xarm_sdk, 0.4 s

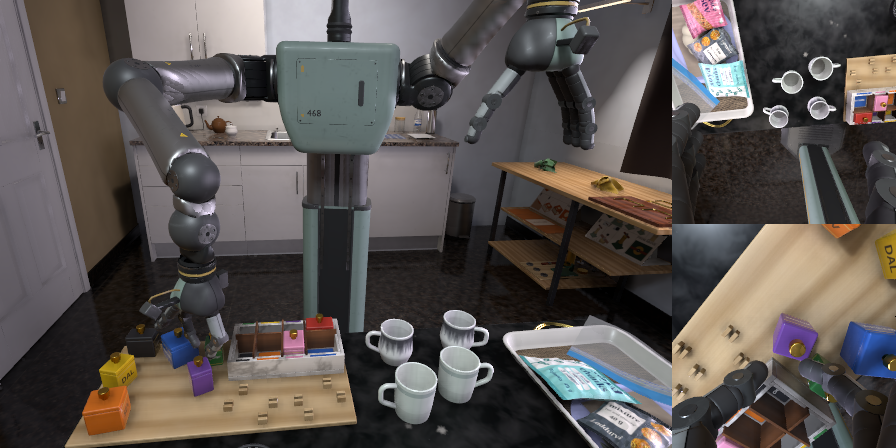R 577 -215 866, -3 -6 -100, -53 -84 7, 24, tips 0 -22 145, 23 98 134, 0 20 146, -23 102 129. L 567 292 1255, 0 0 -100, 0 -100 0, 126, tips 0 76 145, 23 -74 147, 0 -74 147, -23 -74 147. Base. Camera 1136 39 1322, -93 -3 -35, -4 100 2
right.set_servo_cartesian([576.7, -215.5, 866.5, 176.2, -0.4, -32.3])
right.set_gripper_position(164)
right.move_thumb(0.0, -22.4, 145.1)
right.move_index(23.0, 97.6, 133.5)
right.move_middle(0.0, 19.7, 146.3)
right.move_ring(-23.0, 102.5, 129.2)
left.set_servo_cartesian([567.3, 291.6, 1255.1, 180.0, 0.1, 0.0])
left.set_gripper_position(850)
left.move_thumb(0.0, 75.7, 144.9)
left.move_index(23.0, -74.1, 146.5)
left.move_middle(0.0, -74.1, 146.5)
left.move_ring(-23.0, -74.0, 146.5)
base.move(0.0, 0.0, 0.0)

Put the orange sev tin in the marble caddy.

right.set_servo_cartesian([633.2, -315.4, 866.4, 176.1, -0.6, -59.7])
right.move_thumb(0.0, -22.3, 145.2)
right.move_index(23.0, 102.1, 129.2)
right.move_middle(0.0, 20.1, 146.4)
right.move_ring(-23.0, 101.9, 129.5)
left.set_servo_cartesian([567.2, 291.1, 1255.2, 179.9, 0.1, 0.0])
base.move(-0.1, -0.1, 0.0)
